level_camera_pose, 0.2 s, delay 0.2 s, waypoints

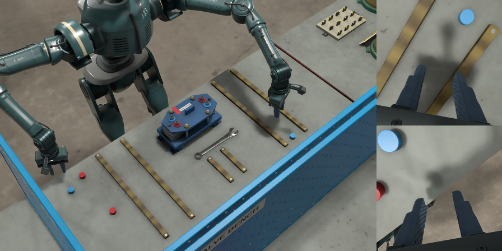R -508 1511 935, 0 100 0, -97 0 -23, 35. L 367 1458 1186, 11 99 -8, -50 -1 -87, 36. Base. Camera 2364, 0 80 61, 100 0 0
R373878484500600500403500477035 L592865546511599492450499413036 B500500500

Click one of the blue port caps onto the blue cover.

L593867547513599492445500417036
